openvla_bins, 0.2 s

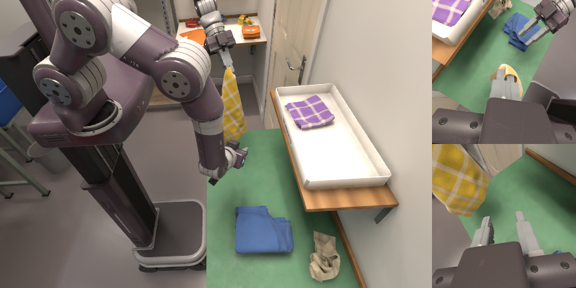R 80 18 824, 39 -16 91, 88 35 -32, 36. L 48 -256 824, 37 92 11, -91 38 -15, 2. Base. Camera 1653, -7 -68 -73

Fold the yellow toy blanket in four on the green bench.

120 128 133 132 134 128 98 131 130 128 126 111 110 0 128 128 128
